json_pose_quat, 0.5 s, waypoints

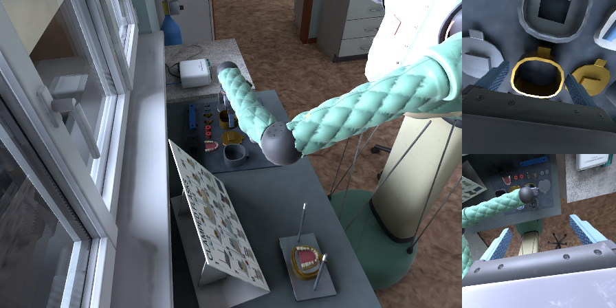R 633 -335 609, 0 0 -100, 0 -100 0, 110. L 646 -268 44, 0 0 -100, 7 100 0, 107. Camera 792 831 882, -9 -72 -69, -99 17 -4
{"right": {"position": [0.633, -0.335, 0.609], "rotation": [0.001, -1.000, 0.000, 0.001], "gripper": 0.110}, "left": {"position": [0.646, -0.268, 0.044], "rotation": [0.002, -0.033, -0.999, 0.000], "gripper": 0.107}}

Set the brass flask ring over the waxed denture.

{"right": {"position": [0.633, -0.334, 0.609], "rotation": [0.000, -1.000, 0.000, 0.001]}, "left": {"position": [0.646, -0.268, 0.038], "rotation": [0.001, -0.033, -0.999, 0.000], "gripper": 0.067}}
